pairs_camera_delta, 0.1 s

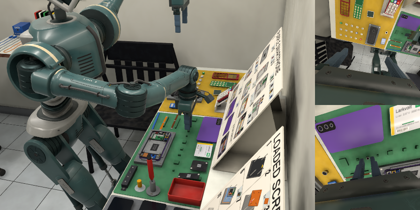R 116 74 1281, 6 86 51, -29 50 -81, 19. L 99 -330 1397, 7 86 51, -29 51 -81, 110. Base. Camera 759, -7 -86 -51

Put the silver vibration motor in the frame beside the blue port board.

R: position x=+1 y=+8 z=+3 | base forward=+0 left=+0 turn_left=+0.0
